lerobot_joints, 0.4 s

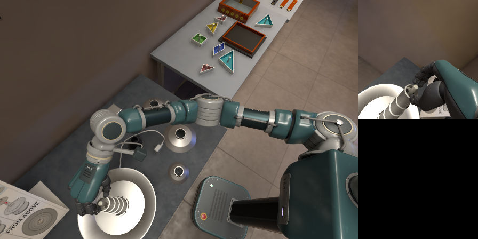R joints 73 3 -53 62 94 -70 -35, 585 206 364, -11 31 -94, 10 95 30, 24, tips 14 25 125, 24 65 126, 6 64 125, -10 40 66, -21 39 60. Torso joints 717. Base. Camera 418 161 898, 9 -46 -88, -93 -35 8
{"j1.pos": 73.2, "j2.pos": 2.6, "j3.pos": -53.1, "j4.pos": 62.1, "j5.pos": 93.6, "j6.pos": -70.3, "j7.pos": -34.5, "grip.pos": 25, "thumb_x.pos": 14.3, "thumb_y.pos": 25.3, "thumb_z.pos": 124.9, "index_x.pos": 23.6, "index_y.pos": 64.6, "index_z.pos": 125.5, "middle_x.pos": 6.0, "middle_y.pos": 63.6, "middle_z.pos": 125.0, "ring_x.pos": -9.9, "ring_y.pos": 40.1, "ring_z.pos": 66.4, "little_x.pos": -21.2, "little_y.pos": 39.2, "little_z.pos": 60.1, "t1.pos": 717.5, "forward.pos": 0.0, "left.pos": 0.0, "turn_left.pos": 0.0}

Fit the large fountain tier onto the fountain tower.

{"j1.pos": 78.0, "j2.pos": 1.1, "j3.pos": -53.0, "j4.pos": 57.1, "j5.pos": 96.3, "j6.pos": -71.9, "j7.pos": -35.4, "grip.pos": 21, "thumb_x.pos": 15.1, "thumb_y.pos": 28.1, "thumb_z.pos": 124.5, "index_x.pos": 23.7, "index_y.pos": 64.3, "index_z.pos": 125.5, "middle_x.pos": 6.0, "middle_y.pos": 64.6, "middle_z.pos": 125.1, "ring_x.pos": -10.1, "ring_y.pos": 40.1, "ring_z.pos": 65.8, "little_x.pos": -20.6, "little_y.pos": 39.3, "little_z.pos": 59.4, "t1.pos": 715.4, "forward.pos": 0.1, "left.pos": 0.0, "turn_left.pos": 0.0}
